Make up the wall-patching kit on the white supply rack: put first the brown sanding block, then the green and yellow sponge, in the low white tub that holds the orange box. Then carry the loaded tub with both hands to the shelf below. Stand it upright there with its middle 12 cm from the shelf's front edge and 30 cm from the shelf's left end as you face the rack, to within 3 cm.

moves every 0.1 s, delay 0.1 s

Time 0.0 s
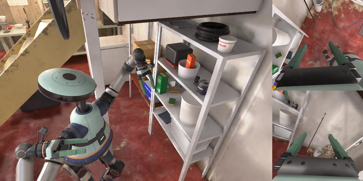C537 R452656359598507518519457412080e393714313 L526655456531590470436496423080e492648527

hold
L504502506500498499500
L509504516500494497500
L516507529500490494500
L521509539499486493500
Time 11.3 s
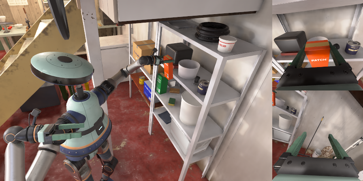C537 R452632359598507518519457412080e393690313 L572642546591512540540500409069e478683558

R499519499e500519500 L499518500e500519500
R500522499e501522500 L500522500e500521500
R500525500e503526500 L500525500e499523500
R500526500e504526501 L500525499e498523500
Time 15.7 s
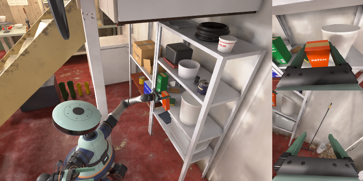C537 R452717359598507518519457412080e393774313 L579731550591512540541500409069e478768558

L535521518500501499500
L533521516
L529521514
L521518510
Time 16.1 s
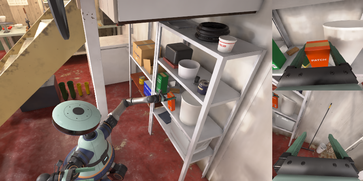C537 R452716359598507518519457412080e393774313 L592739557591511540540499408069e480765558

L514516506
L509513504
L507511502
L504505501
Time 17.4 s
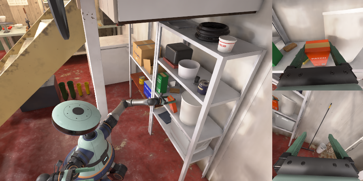C537 R452717359598507518519457412080e393774313 L594751558591516539539500408069e476769558

L475525490497499509500
L476526490497500509500
L477528491497500508500
L479528492497499507500
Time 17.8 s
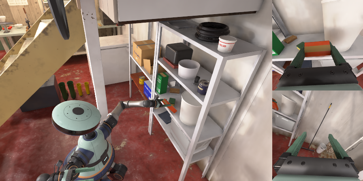C537 R452717359598507518519457412080e393774313 L583758553589525537539500408069e470774559

L483525493498500505500e489512499
L487521495498500505500
L493513497
hold
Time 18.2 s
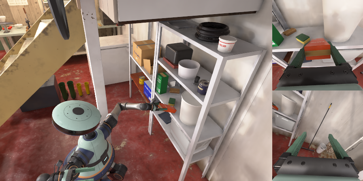C537 R452717359598507518519457412080e393774313 L574769550587532537539500408069e465779559

hold
hold
L500501500500500501490
hold
hold
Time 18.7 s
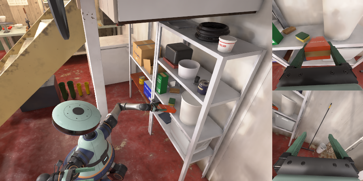C537 R452716359598507518519457412080e393774313 L573770549587534537539500408069e464779559

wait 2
L501490501500499501500
L503478503500498501500
L504466505501497499500
L505465510501495497500
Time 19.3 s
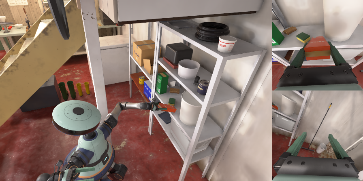C537 R452716359598507518519457412080e393774313 L573768550586535538540500408069e467777560

L508474526499491496500
L510485541498487496500e511494498
L511493549497486496500e509496498
L512497551497486495500e506495499
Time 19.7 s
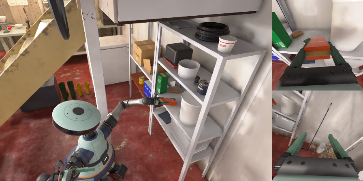C537 R452717359598507518519457412080e393774313 L576756558582533546550498413069e473772559

L513499552498486494500e506494499
L513501550499487495500
L514502545500489495500
L515504543500491495500
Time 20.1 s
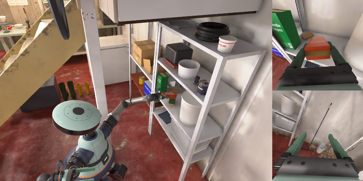C537 R452716359598507518519457412080e393774313 L582755581573531562567490426069e477768558

L516505543501493495500
L516506540502495496500
L517507539502495496500
L518507538502495495500
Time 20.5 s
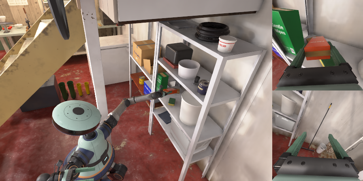C537 R452716359598507518519457412080e393774313 L590757602565526571576485436069e482763557

L517507537503495496500
L516507537502495496500
L513506532502496497500
L509503522502497498500
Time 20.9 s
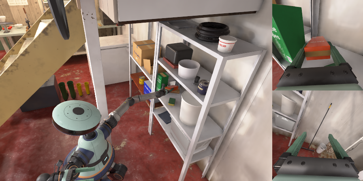C537 R452716359598507518519457412080e393774313 L596760617561521576579482441069e493754551

L505500511501498498500
L502499503
hold
hold
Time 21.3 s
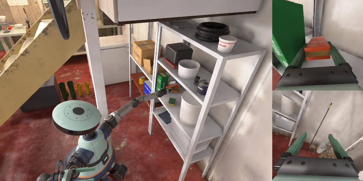C537 R452716359598507518519457412080e393774313 L600762626559518579581480445069e501752544

L498504503502502499500
L496510506503502498500
L496515506
L500514500500501500500
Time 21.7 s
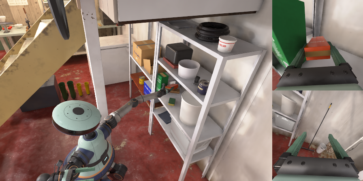C537 R452716359598507518519457412080e393774313 L599764627560516578580480443069e500754546

L499505494497499503500
L498496487494498505500
L497492482491497506500
L497490481490497506500
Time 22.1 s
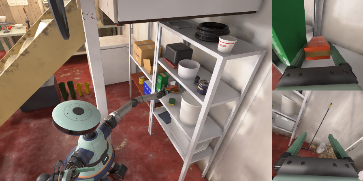C537 R452717359598507518519457412080e393774313 L598766625558520579581482444069e499754547

L497490481490497507500
L496490481491497507500
L494492482492498506500
L494494483493498505500
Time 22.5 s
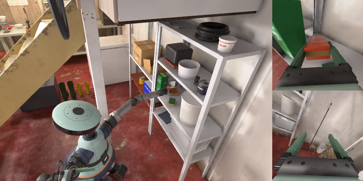C537 R452717359598507518519457412080e393774313 L597762616552536578586482451069e499750546

L496497491
L499499497
L499500500
hold
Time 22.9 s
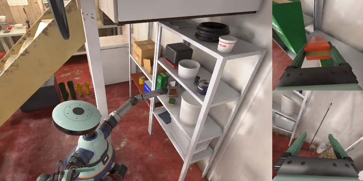C537 R452717359598507518519457412080e393774313 L595760611549543576587483454069e499748546

hold
L497497499496500503500
L493494498493500505500
L490493497492499505500
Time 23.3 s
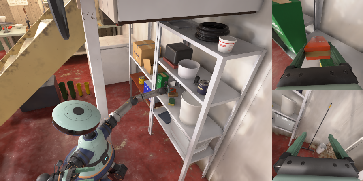C537 R452717359598507518519457412080e393774313 L595760612549543576587483453069e499748546

L489494498492499505500
L488495499493500505500
L487496500494500505500
L492498500
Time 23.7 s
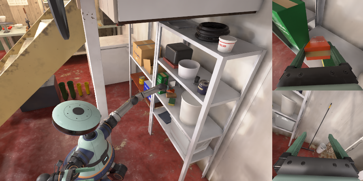C537 R452717359598507518519457412080e393774313 L590756610545556570588485455069e500744544

L498499499498500502500
hold
hold
L499501500
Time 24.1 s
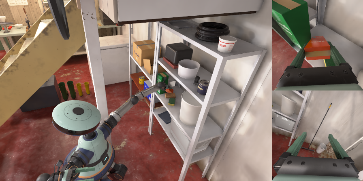C537 R452717359598507518519457412080e393774313 L588755610543560568589486456069e500743544

L496501499
L489501497499502501500
L483500495499503501500
L479500494499504501500
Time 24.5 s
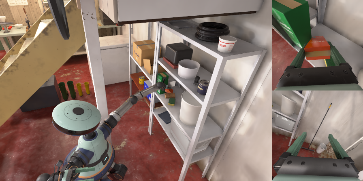C537 R452717359598507518519457412080e393774313 L586755610544560567588486455069e497745547

L478500493499505500500
L477500493499504500500
L478500493499504501500
L478500492499503501500
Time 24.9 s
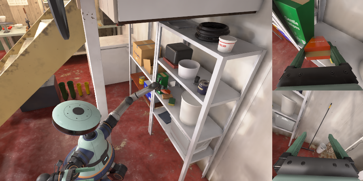C537 R452716359598507518519457412080e393774313 L577755607549560564585485449069e487755555

L479500493500502500500
L481500493500502501500
L486499495499502501500
L493499498
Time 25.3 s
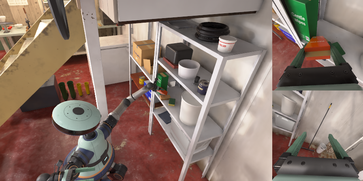C537 R452716359598507518519457412080e393774313 L568755604551560562582486445069e481764557

hold
hold
L499489497500501500500
L498478493501504500500
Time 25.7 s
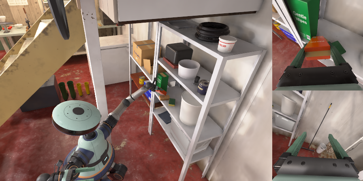C537 R452717359598507518519457412080e393774313 L566755603552561561582485445069e480765558

L496476479502509501500
L493483464503513502500
L492491453503515502500
L492498447503517503500
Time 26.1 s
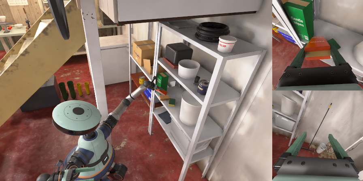C537 R452716359598507518519457412080e393774313 L564747594557561555575488435069e481763558

L491501444503518504500
L491502445503518504500
L491504445503518504500e498507500
L492508449503517504500e498506500
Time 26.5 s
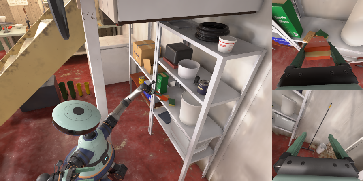C537 R452716359598507518519457412080e393774313 L560747571567562541556496417069e478767558

L495520459501514504500e491508502
L499533473499509505500e487511503
L502539483498505505500e488514502
L504538488499503504500
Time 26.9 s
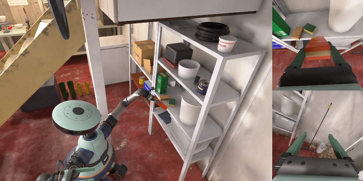C537 R452716359598507518519457412080e393774313 L558754555570565530539500408069e475770559

L511528496499502503500
L517516503
L519507505500501500500
L517502505
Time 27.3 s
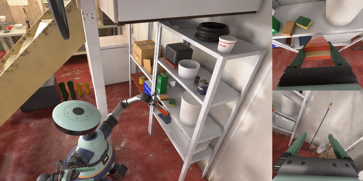C537 R452716359598507518519457412080e393774313 L563769551567570525535500406069e472772559

L510500503
L503499501
hold
hold
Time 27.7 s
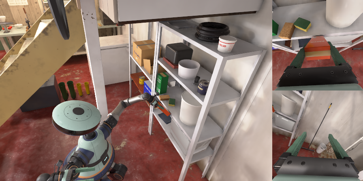C537 R452716359598507518519457412080e393774313 L567770553567570525535500406069e474770559

L504496502502500495506
L509493505503500491500
L515488507504500488500
L518487507505500487500
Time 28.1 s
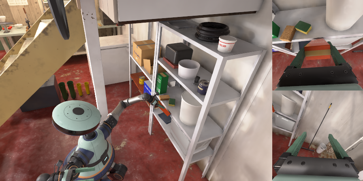C537 R452717359598507518519457412080e393774313 L570768554571565526535500406069e473771559

L518485506506500486500
L517487506505500486500e497508499
L517487506505500485500
L517488506505500486500
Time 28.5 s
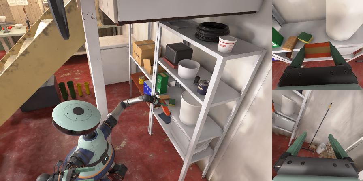C537 R452716359598507518519457412080e393774313 L577762557582549530535500406069e472773559

L520488507506500486500
L522488508505501486500
L520489507504501488500
L516492506504500490500
